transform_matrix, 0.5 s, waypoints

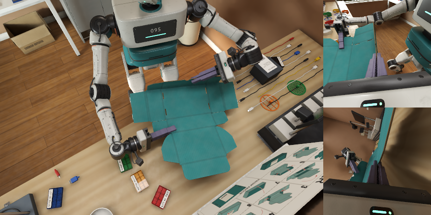R 572 -35 120, -16 98 -13, 10 -12 -99, 3. L 395 118 202, -14 -83 -54, -99 8 13, 3. Base. Camera 840 -159 929, -43 12 -90, 27 96 0
right matrix: 0.982 0.104 -0.160 0.572 0.172 -0.115 0.978 -0.035 0.083 -0.988 -0.131 0.120; gripper: 0.003
left matrix: 0.068 -0.988 -0.136 0.395 -0.549 0.077 -0.832 0.118 0.833 0.132 -0.537 0.202; gripper: 0.003
base: 0.000 0.000 0.000

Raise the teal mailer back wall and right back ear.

right matrix: 0.626 0.771 -0.116 0.568 0.237 -0.046 0.971 -0.033 0.743 -0.635 -0.211 0.099; gripper: 0.000
left matrix: -0.037 -0.999 0.002 0.389 -0.578 0.020 -0.816 0.104 0.815 -0.032 -0.579 0.130; gripper: 0.000
base: -0.001 0.000 0.000
